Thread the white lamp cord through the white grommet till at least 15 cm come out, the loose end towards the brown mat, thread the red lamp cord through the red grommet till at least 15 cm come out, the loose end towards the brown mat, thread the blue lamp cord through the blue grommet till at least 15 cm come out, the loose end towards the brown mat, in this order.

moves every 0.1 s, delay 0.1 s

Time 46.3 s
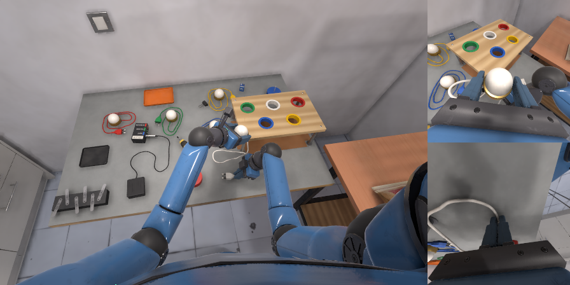C557 R525719349453588500500500400006e551653270 L527665370563558553565500424061e459647267 E489557

hold
hold
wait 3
R500493499 L500490499502500499500
R500485499501499499500 L500478500503500497500
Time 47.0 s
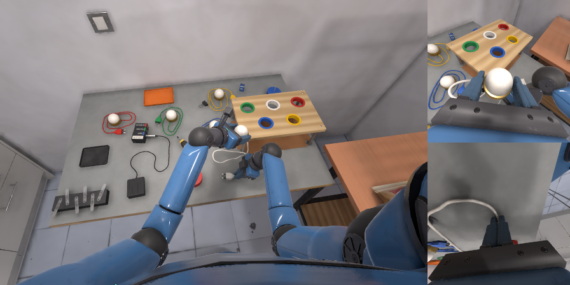C557 R525718349453588500500500400006e551653270 L527663370563557553565500424061e459647267 E489556

R500475500505497498500 L500462500505500495500
R500468501510494496500 L500449500507500494500
R501468502516490493500 L501438499509501493500
R501470502520486491500 L501432500510501492500
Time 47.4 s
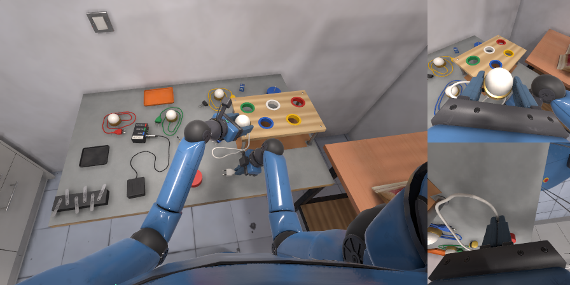C557 R525706350459591509510514402006e550654264 L527643370567546558564502423061e459647268 E489556

R501471503521484490500 L501430501510501492500
R501472505520484489500 L500430502510501492500
R500474508520484488500 L499430503510501492500
R498475511519484488500 L497430505510501492500
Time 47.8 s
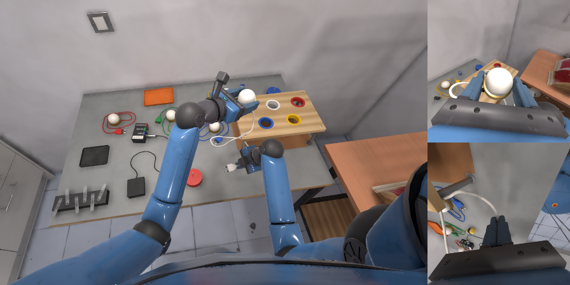C557 R526695352468591527534537413006e550654258 L527616371572531562564506423061e460645273 E489556

R496475515518483487500 L495430506509500493500
R494476519517482486500 L494431506509500494500
R492476521517482485500 L494431507509501494500
R492476522517483485500 L494431508508501494500
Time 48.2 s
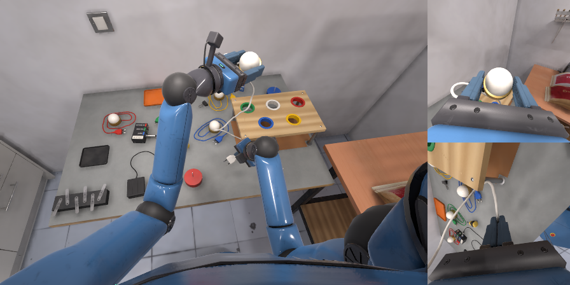C557 R524685359477587544563547438006e550654257 L525586374575515565564510424061e463638284 E489556

R492475522516484484500 L494431508508500495500
R491474522516484483500 L494432507507500496500
R491474522515484482500 L493432506506501496500
R491474522515484482500 L493431506506501496500
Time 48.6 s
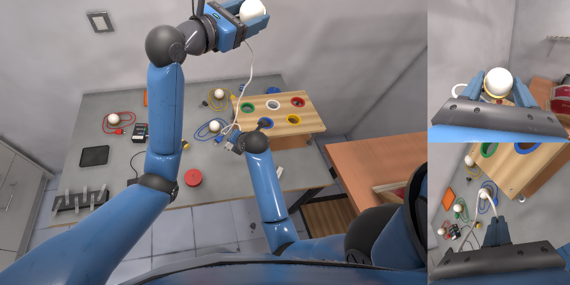C557 R520672370487578561588537472004e548654262 L522552378576502564564514424061e465621302 E489556

R491474523514485481500 L493432506506501497500
R492474523514486481500 L493432507505500497500
R492476520512488482500 L493432507503501498500
R493479516510490484500 L494433506502501498500
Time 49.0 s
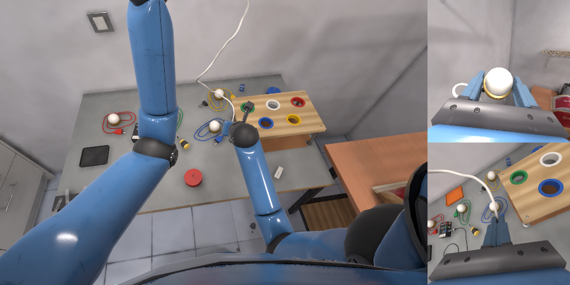C557 R516661380493567574599513497004e546653267 L519522381577495563563516424061e466600315 E489556

R495484512508493488500 L493433506
R497490507505495492500 L493433506499501499500
R498494503 L493433505497501500500
L493435506495501500500
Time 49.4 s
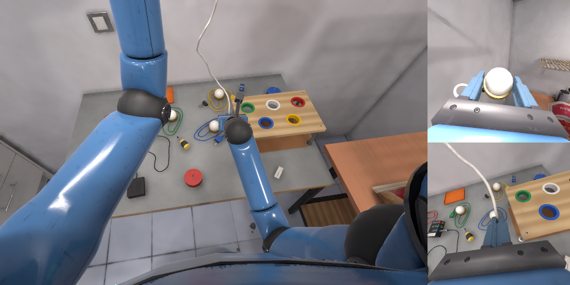C557 R514657384495562579600500506004e544653270 L517494385578496562562514423061e465572323 E489556

L494439506493501501500
L494445505491500501500
L495456503492500501500
L496467502493500501500
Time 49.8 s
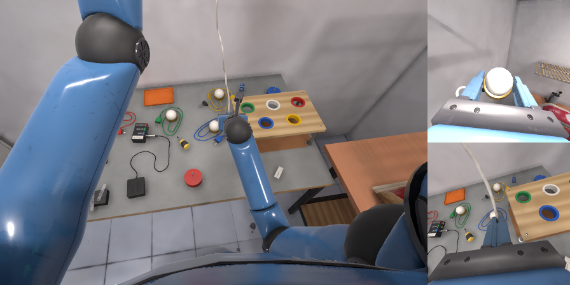C557 R514656384495562579600500506004e544653270 L514470387579505561560505421061e462541321 E489557

L497475502494500501500
L498481502495500501500
L498489502
L500499499500500500500
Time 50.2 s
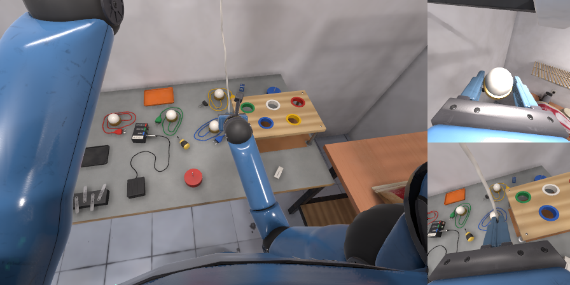C557 R514656384495562579600500506004e544653270 L513464388579508560561501420061e460531318 E489556

R500499500
hold
hold
hold
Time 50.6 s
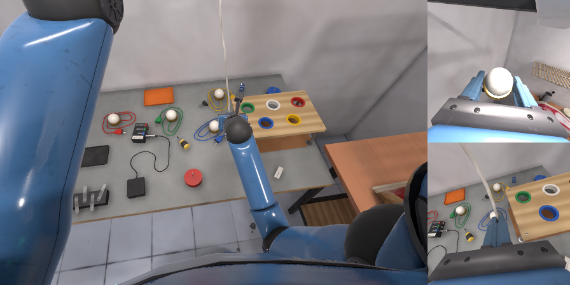C557 R514656384495562579600500506004e544653270 L513463388580510560560500420061e460529317 E489557

hold
hold
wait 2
E500498
E500484
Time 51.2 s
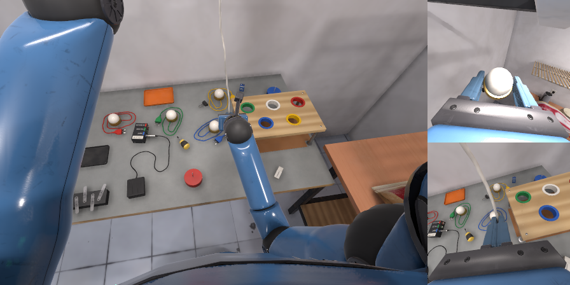C557 R514656384495562579600500506004e544653270 L513463388580510560560500420061e460529317 E489556

E500458
E500424
E500393
E499369
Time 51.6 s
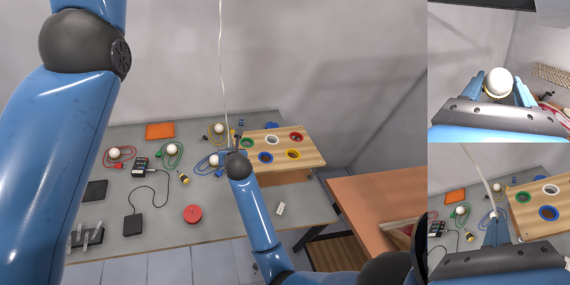C541 R514662381495562579600500506004e544658267 L514469385580510560560500420061e460534314 E489541

E499357
E499356
E500367
L500499499501500500500 E500390
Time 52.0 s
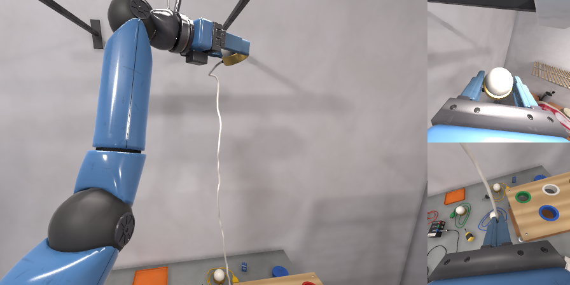C510 R514674379495562579600500506004e544670265 L513481383579510560560500420061e460546312 E489510

E500423
hold
hold
hold
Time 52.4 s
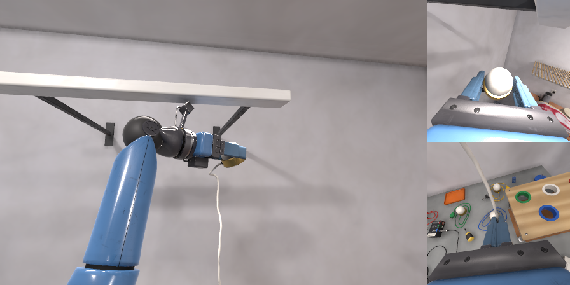C491 R514681381495562579600500506004e544677267 L513488385580510560560500420061e460553314 E489491

hold
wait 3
E500504
E501522
E502551
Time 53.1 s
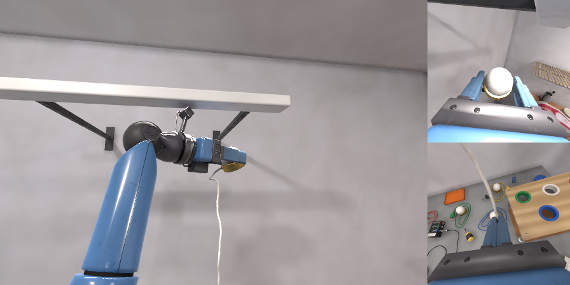C491 R514681381495562579600500506004e544677267 L513488385580510560560500420061e460553314 E489491

E504585
E505614
E506635
E507643
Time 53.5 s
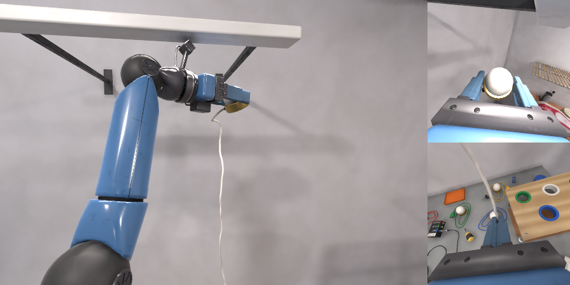C512 R517673379497562579600500504004e545669264 L516480383580510559559500419061e462545313 E490512

E507640
E506624
E504597
E503562
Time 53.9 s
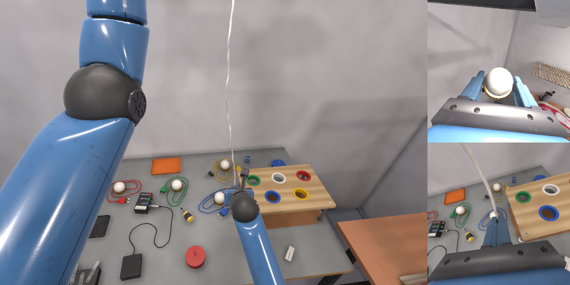C543 R520661380498562579600500502004e546658265 L520468384582510557557500418061e464534316 E491543

hold
hold
hold
hold
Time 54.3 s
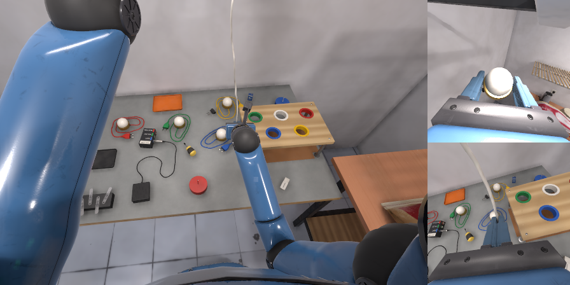C555 R522657382499562579600500501004e546653267 L521464387582510556556500417061e464530319 E492555

hold
hold
R495505500 L496504500500499500500
R488511500499499499500 L492511502500499501500
R476514501498498499500 L487516505499498502500
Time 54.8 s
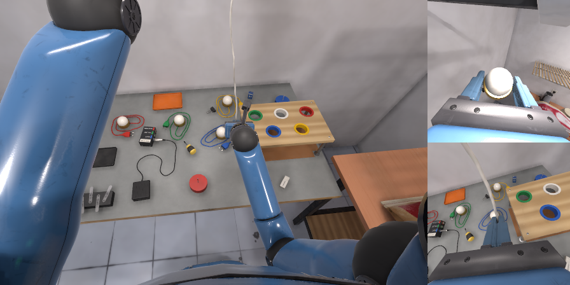C555 R519659383499562578600500501004e545653268 L520466387582511557557500418061e464532320 E492555

R464513503499497499500 L482517507498497503500
R454509504500497500500 L477512509497496503500
R447503503501496501500 L475507509497495504500
R449500503502495501500 L477504507498495504500
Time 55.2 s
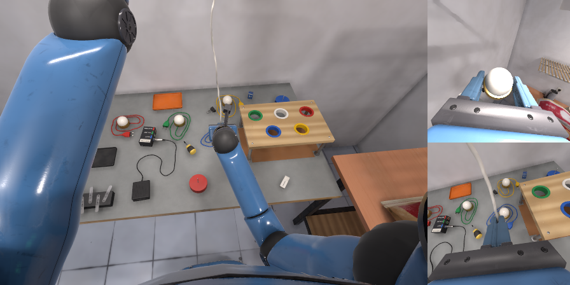C555 R501663384496562578600499506004e540652272 L511472391578517561562500421061e459535321 E492555

R455500502502496501500 L480503506498496503500
R468499501502497501500 L486502504498498502500
R480499501 L492501502499498502500
R491499500 L497500501
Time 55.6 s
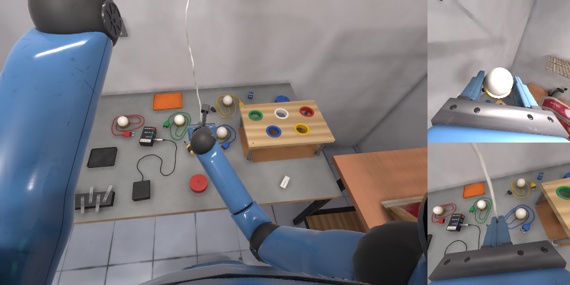C555 R487663385492560579599500510004e536650275 L504474394575522563565500424061e457533322 E492555

hold
hold
hold
R500500500
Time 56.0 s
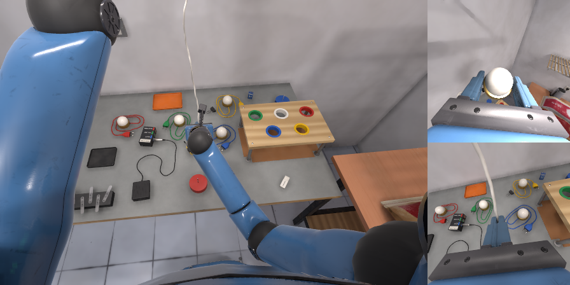C555 R485663385492560579599500510004e534650276 L504474394574523564565500424061e456533322 E492555

hold
L499498498
R500499499 L500498497
hold
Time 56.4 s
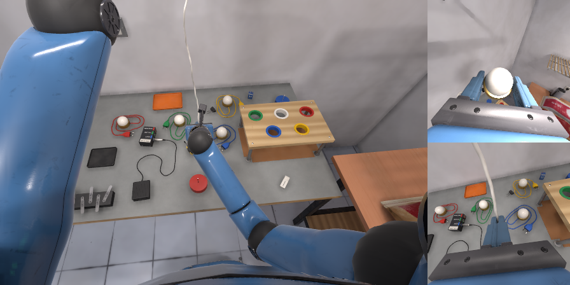C555 R485663386492560579599500510004e534650276 L504474394574522564565500424061e456533322 E492555

hold
L500498499
hold
B501497499
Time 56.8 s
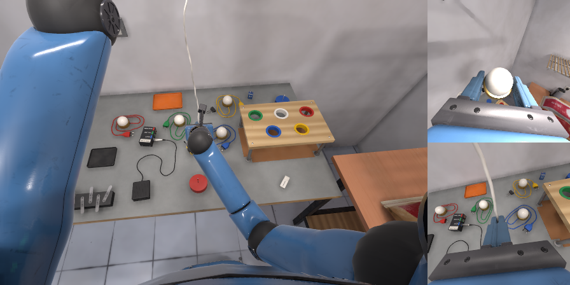C555 R485663386492560579599500510004e534650276 L504474394574523564565500424061e456533322 E492555

B504488494
B509475488
B514462482
B517453478
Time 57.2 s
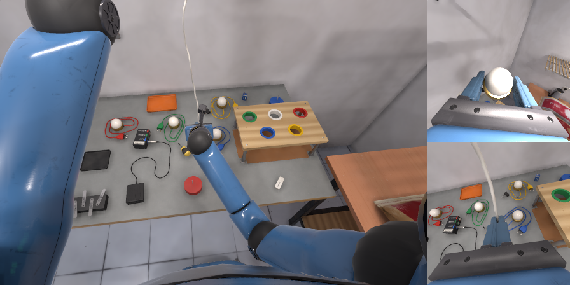C555 R486663386492560580599499510004e538650278 L503473393574522564565500424061e459533323 E492555

B519446474
B520443472
B519443473
B518447475
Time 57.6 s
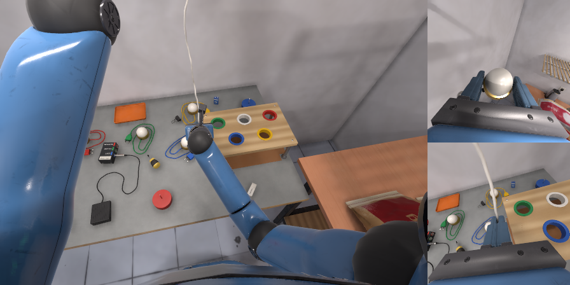C555 R484664385491561579599501510004e533650274 L504475394574523563565500424061e454533320 E492555

B516455478
B512465483
B508476488
B504489494
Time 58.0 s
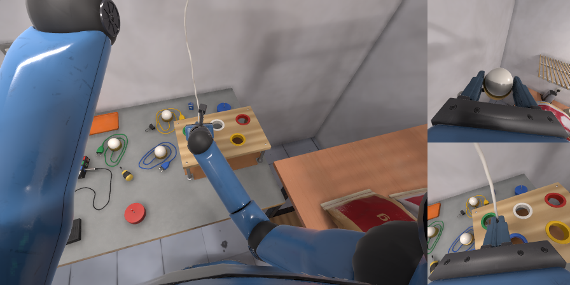C555 R484664385491560579599501510003e532650275 L504474394574523564565500424061e454533321 E492555

hold
hold
hold
hold
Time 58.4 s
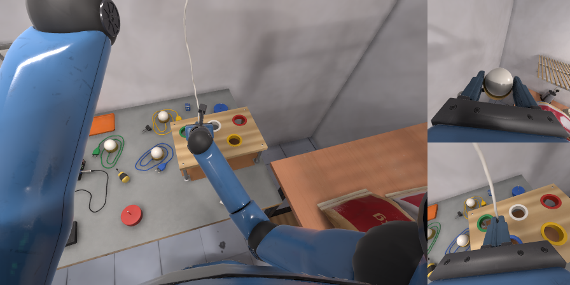C555 R485663386492560579599500510003e535650276 L503474394574522564565500424061e457533322 E492555

R503500501500500500500
hold
hold
hold
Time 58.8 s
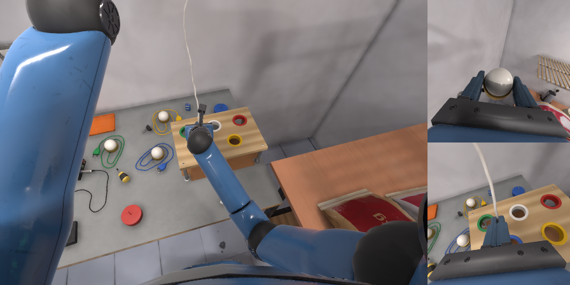C555 R485664386492560579599500510003e533650276 L504474394574523564565500424061e455533321 E492555

hold
R503498504 L497498498500499500500
R511498511 L501499501
R520498519 L507500505499498502500
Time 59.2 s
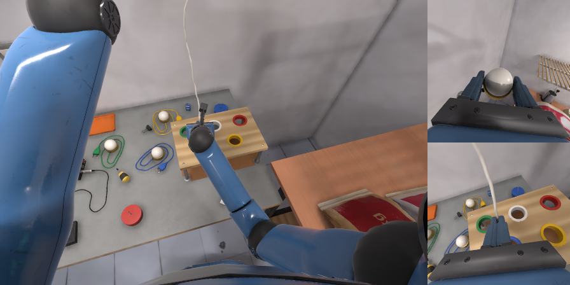C555 R488663388492560579599500510003e535650278 L504474394573523564566500425061e457532322 E492555

R527498526 L511502508498497502500
R530498529 L511502508498497502500
R528500528 L508502508498497502500
R518508518 L505501505499498502500
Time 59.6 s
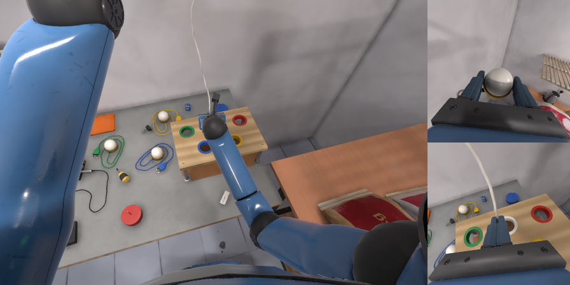C555 R498663400491560579599500510003e536648283 L507476398570528566569500428061e459528319 E492555

R508517508 L502502502499498502500
R502520501 L501506501499498501500
R500518499 L502512501499498501500
R500518499 L504516502
